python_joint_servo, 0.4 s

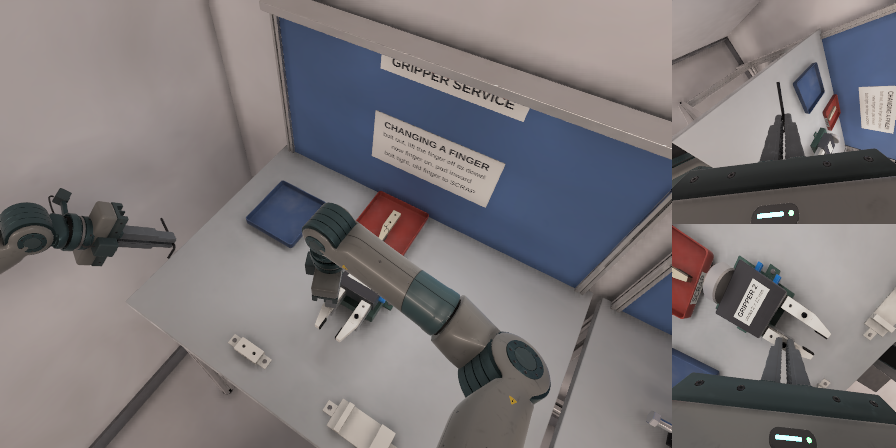R joints 64 24 -68 99 -112 103 154, 599 -95 76, 0 0 -100, -100 -6 0, 9. L joints 34 60 -36 115 72 -56 -95, 630 278 135, 50 -50 -71, 50 -50 71, 5. Torso joints 781. Base. Camera 215 -200 906, 57 14 -81, 22 -97 -1
right.servo_j([1.120, 0.427, -1.195, 1.732, -1.963, 1.790, 2.688])
right.gripper.move(0.009)
left.servo_j([0.594, 1.048, -0.629, 2.014, 1.254, -0.986, -1.660])
left.gripper.move(0.005)
torso.move(0.781)
base.move(0.000, 0.000, 0.000)

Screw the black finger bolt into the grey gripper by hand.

right.servo_j([1.152, 0.439, -1.243, 1.730, -1.932, 1.752, 2.300])
right.gripper.move(0.023)
left.gripper.move(0.000)
